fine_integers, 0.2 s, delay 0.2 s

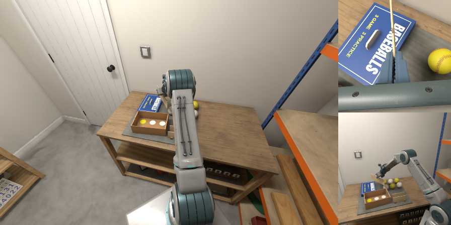R 773 -233 188, 69 -6 -72, -9 -100 -1, 2. Base. Head -28 42. Camera -3 111 757, 66 -34 -67, -47 -89 0
77324,-23336,18756,28865,-1405,11631,208,0,0,0,-4837,7369

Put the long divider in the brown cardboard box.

74068,-19289,19157,29826,3398,12006,0,11,0,-2,-4833,7370
